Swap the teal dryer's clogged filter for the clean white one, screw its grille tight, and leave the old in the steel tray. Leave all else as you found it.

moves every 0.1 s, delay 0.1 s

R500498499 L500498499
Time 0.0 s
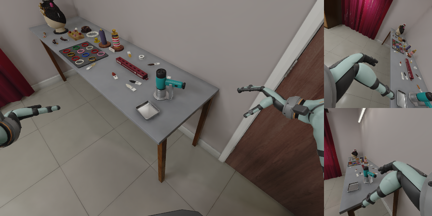C548 R570593347422561518503476597081t513490603i518589604m503590605e607610253 L419581327546540579587462468081t513510603i518411604m503411605e391608241

B501501499
B503505495
L499499499 B507511490
B511516485
B514520480
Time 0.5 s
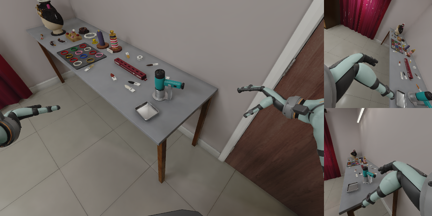C547 R569593347422560518503476597081t513490603i518589604m503590605e607610254 L418581327546540579587463468081t513510603i518411604m503411605e391608241

B517525476
B520530472
B523534467
B527538463
B530542459
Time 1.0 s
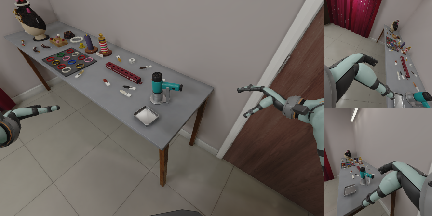C547 R569593347422560518503476597081t513490603i518589604m503590605e607610254 L419581327546540579587463468081t513510603i518411604m503411605e391608242

B532545456
B534548453
B536550450
B538552448
B540555446
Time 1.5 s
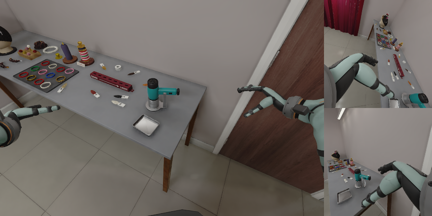C547 R570593347422561518503476597081t513490603i518589604m503590605e610610255 L419581327546540579587463468081t513510603i518411604m503411605e394608238

B541557444
B541557443
B542558443
B543559443
B542558443
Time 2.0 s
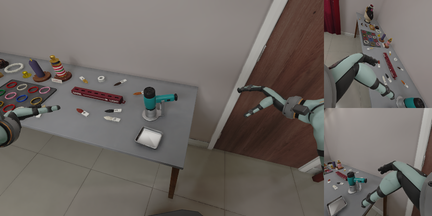C547 R570593347422561518503476597081t513490603i518589604m503590605e608610254 L419581327546540579587462468081t513510603i518411604m503411605e392608242

B542557443
B541556444
B540555446
B539553448
B537551450
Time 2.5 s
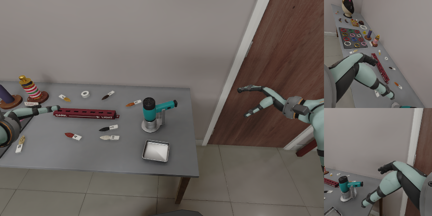C547 R570593347422561518503476597081t513490603i518589604m503590605e611610254 L419581327546540579587462468081t513510603i518411604m503411605e395608238

B534548452
B532545455
R502499498 B530542459
B527539463
B524535466
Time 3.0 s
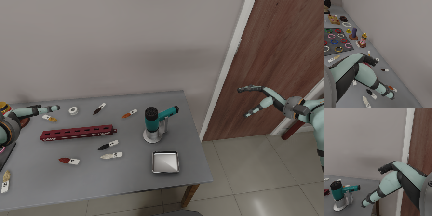C548 R570593346423561518503476597081t513490603i518589604m503590605e610610254 L419581327546540579587462468081t513510603i518411604m503411605e394608239

B521530470
B518525475
B514521480
B511516485
B507511489
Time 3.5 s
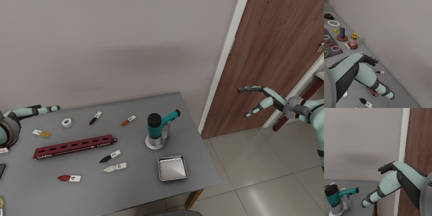C548 R570593346423561517503476597081t513490603i518589604m503590605e609610253 L419581327546540579587462468081t513510603i518411604m503411605e393608240

B504506494
hold
hold
hold
hold
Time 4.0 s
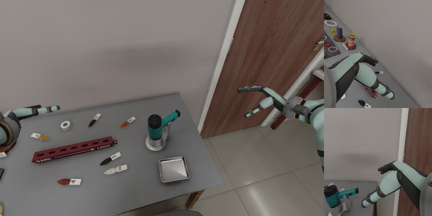C548 R570593346422561518503476597081t513490603i518589604m503590605e607610253 L419581327546540579587462468081t513510603i518411604m503411605e391608241

hold
hold
hold
hold
hold
R500500499e509495497 L500501499
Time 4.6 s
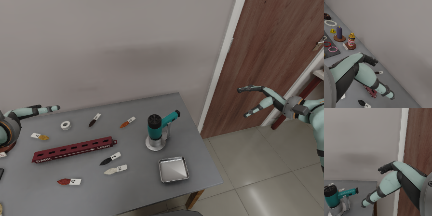C548 R570593346422561517503476597081t513490603i518589604m503590605e608610253 L419581327546540579587462468081t513510603i518411604m503411605e391608241

R500507499e525486491 L500508499e505513502
R500516499e534482488 L500516500e497516501
R500522499e531485491 L499523501499500500500e477504496
R499522499e525488494 L498528502498500500500e479506496
R499517499500500500500e520490497 L498526502498500499500e491515500
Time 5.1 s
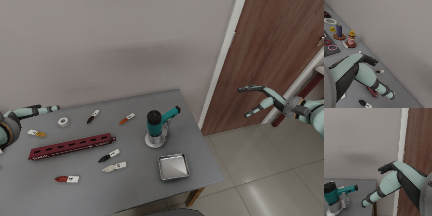C549 R570594344423561517503476597081t513490603i518589604m503590605e620597247 L419583326546541579587462468081t513510603i518411604m503411605e388605238

R500509499e516488499 L499517501e497515504
R500501498e511487499
Re505491499
L500498498
hold
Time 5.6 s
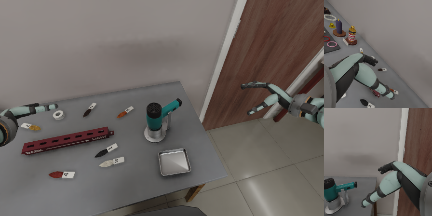C550 R571591341423561517503476597081t513490603i518589604m503590605e628583242 L419583323547542578587461469081t513510603i518411604m503411605e386603235

hold
R478502502497502493500t500504501i500497501m500496500e506486515 L506504501499504504500t500497501i500503501m500504500e507507502
R457504504495504487500i500495501m500495500e506481532 L512509502498508508500t500491501i500509501m500509500e515513503
R450503504495504485500t500504501m500495500e497494543 L514511502498509509500t500495501i500506501m500501500e517515503
R450503505494505485500t500506501m500499500e488505551 L514510501499509509500t500482503i500511502m500506500e516513502
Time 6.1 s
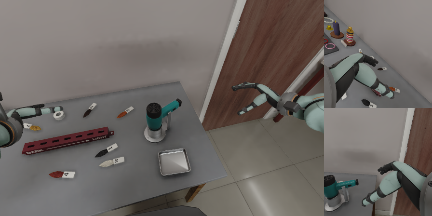C550 R561593342429569517504480598081t513492604i518586605m503587605e629579250 L422586324549546574587466464080t513507604i518415605m503414605e389606237

R451503505494506485500t500501500m500499500e481508558 L514510501499509509500t500497500i500502500e509508502
R452502505495505485500e473508563 L514509501498510509500t500498500i500503500e502501502
R452503504494505485500e463508565 L514510501498510508500t500503498m500504500e498498502
R451503504494505485500 L514510501499509508500t500499500
R451504505494505484500 L514510501499509509500t501480500i500512501m500508500
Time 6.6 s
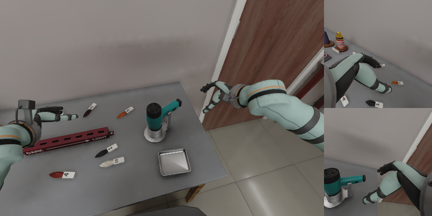C550 R535597345453587514509489599077t513495604i518584605m503584605e616583282 L431592325552557564584479450065t513499605i518422606m503420605e393609238

R451504505494505484500 L514509501498510509500t500497500i500501500m500502500
R450503505494504485500 L515509501498510509500t500485499i500509500m500506500
R451503504495504485500 L515510501498509508500t499511499i500494499m500497500
R455504504495504485500 L515510501499509508500
R460503504495504487500 L515509501499510509500i500493499
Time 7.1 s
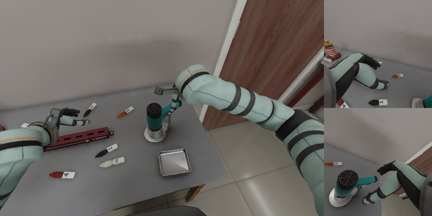C550 R509600348482598506516497599077t513495604i518584605m503584605e583582310 L439599326551568552577491436047t513488605i518429606m504426605e393608240

R467502502497503490500 L516509501498510509500t500505499m500498500
R476501501498502492500 L515509501498509508500
R488500500 L510505500499505505500
hold
R501498499 L502498499
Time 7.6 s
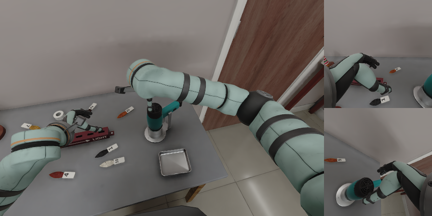C550 R493602349500600500521500598077t513495604i518584605m503584605e561575317 L446605326548577543566500425064t512499604i518422605m503422605e394607244

R501498499500501500500
R501499499
hold
hold
hold
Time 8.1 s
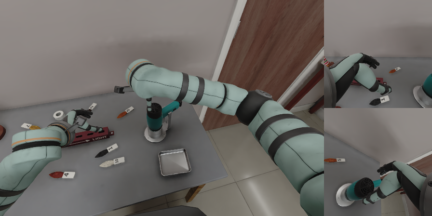C550 R493602349500600500522500598077t513495604i518584605m503584605e561575317 L446604326548577543567500425064t512499604i518422605m503422605e394607244

hold
hold
R501498498 L501498499
R502497498 L502497499
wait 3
R501512499500504500500t500502500i500498500e497511496
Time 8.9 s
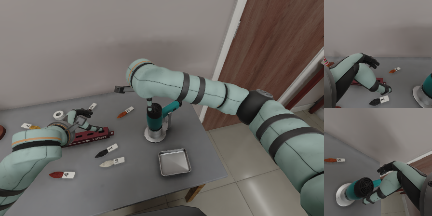C550 R494602349500600500522500598077t513495604i518584605m503584605e561575317 L447604326548577543567500425064t512499604i518422605m503422605e394607245

R501525499500508500500t500511501i500493501m500496500
R501524499500508500500t500502500i500498500m500498500
R502519499500507500500t500509501i500495501m500497500 L500498499
R502515498500505501500t500497499i500501499
R501510498501503501500
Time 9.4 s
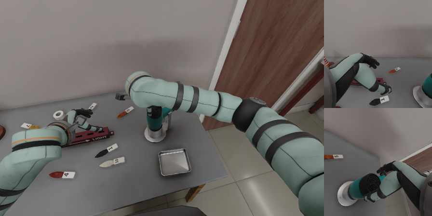C550 R494613349501600500533500595068t513500605i518580606m503582605e559581315 L446604326548577543567500425064t512499604i518422605m503422605e394607244

R501505498501502500500
Rt500498500i500501500
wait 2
Rt500504500i500496500m500497500
Rt500505500i500495500m500495500
Ri500495500m500495500
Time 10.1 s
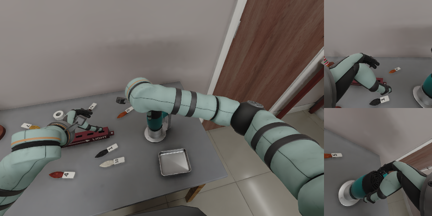C550 R494616349500600501536499593069t513499605i518580605m503580605e559582314 L446604326548577543567500425064t512499604i518422605m503422605e394607244

Rt500505500i500495500m500495500
Rt500505500i500495500m500495500
Rt500505500i500495500m500495500
Rt500504500i500501500m500495500
Rt500506500i500495500m500498500
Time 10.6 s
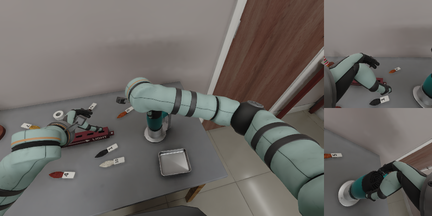C550 R494616349500600501536499593054t513507605i518573605m503573605e559582314 L446604326548577543567500425064t512499604i518422605m503422605e394607244

Rt501522497i500485499m500493499
Rt502536492i499474497m500488498
R501498499500499500500t503540489i499472495m500486497
R501498499500494500500t504541488i499470494m500484497
R501498499500487500500t504541487
R501499499499470500500
R500499499499454500500t501541487
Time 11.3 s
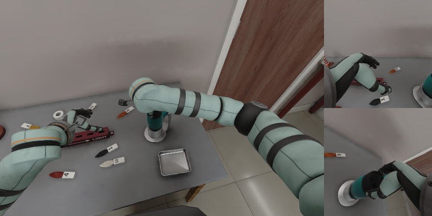C550 R494616349500600500521500598051t516508605i517572605m502570605e561583314 L446604326548577543567500425064t512499604i518422605m503422605e394607244

R499499499500447501500
R499499499500445501500
R500499498500444500500t498541487m502486497 L500499499
R500499498500445500500
R500499499499446501500
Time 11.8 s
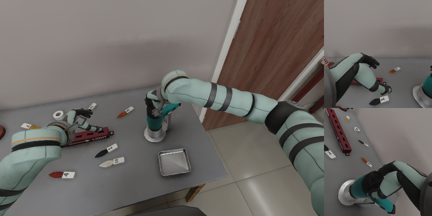C550 R494616349501600500429501570051t512509605i518572605m502571605e580579312 L446604326548577543567500425064t512499604i518422605m503422605e394607244

R500499499499446501500
R500499499500446500500
R500499499500446500500
R499498499500445500500
R499499499500445500500
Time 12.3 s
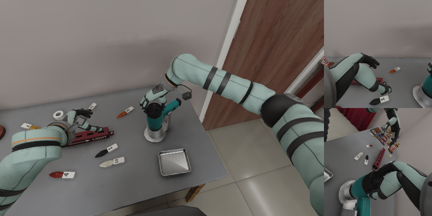C550 R494615349500600500406500465051t511508605i518571605m503571605e573575316 L446604326548577543567500425064t512499604i518422605m503422605e394607244

R499499498500446500500t505541487
R499498498500445499500
R499498498501445499500
R500498498501449499500
R500498498501468499500
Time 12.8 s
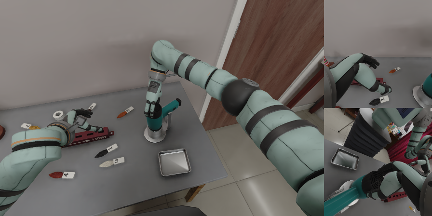C550 R494615349499600499470499404051t512508605i518571606m503571605e550568319 L446604326548577543567500425064t512499604i518422605m503422605e394607244

R500498498501488499500
hold
hold
hold
R501499498500501499500t502529494i499481497m501490498
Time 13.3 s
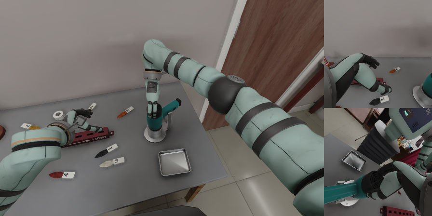C550 R494615349499600499489499401051t512508605i518571606m503571605e540565318 L446604326548577543567500425064t512499604i518422605m503422605e394607244

R500499498500502499500t500507500i500495500m500498500
R500498498500503500500t500499500i500501500m500501500
R501498498501503500500t500499500i500502500m500502500
R502499499501503500500t500499500i500502500m500502500
R501499499500502500500t500499500i500502500m500502500
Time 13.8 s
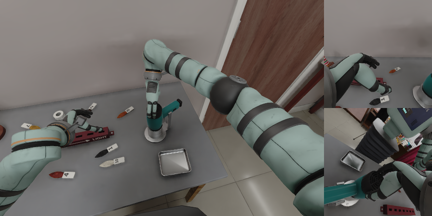C550 R494615349500600500485500401056t513505605i519573606m503573605e542565319 L446604326548577543567500425064t512499604i518422605m503422605e394607244

R501499499500502500500t500493499i499507500m500506500
R501498499500506500500t500491499i499511500m500510500
R502498498500525500500t500493500i499508500m500507500
R502499498500544500500t500498501i500502500m500502500
R503499499500553500500i500497500
